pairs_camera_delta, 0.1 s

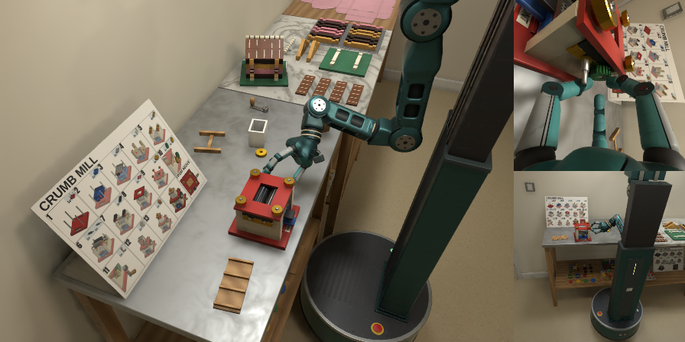R 36 14 1084, -78 61 -15, -62 -79 1, 25, tips 0 -20 152, 18 10 152, -19 11 153. Base. Camera 1700, 0 -72 -69

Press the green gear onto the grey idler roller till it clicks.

position x=-1 y=+1 z=-2 rotation rx=-0.3 ry=-0.3 rz=+0.1 grip=+4 thumb thumb_x=+0 thumb_y=-5 thumb_z=+2 index index_x=+2 index_y=+1 index_z=+1 middle middle_x=-1 middle_y=+0 middle_z=+0 | base forward=+0 left=+0 turn_left=+0.0
